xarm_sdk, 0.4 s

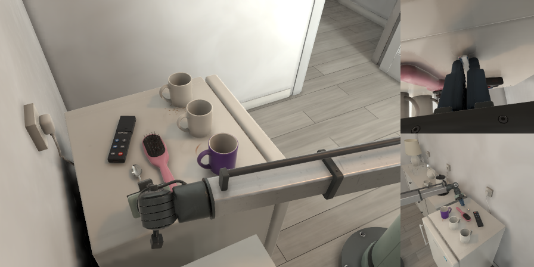R 994 -311 870, -1 -70 -72, 100 -1 0, 8. Camera 1047 181 1563, -28 -65 -71, -92 40 -1
arm.set_servo_cartesian([993.9, -311.2, 870.0, -179.7, 44.1, 89.9])
arm.set_gripper_position(72)

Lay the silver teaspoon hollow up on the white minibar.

arm.set_servo_cartesian([994.0, -311.3, 869.2, -179.7, 44.0, 89.9])
arm.set_gripper_position(217)
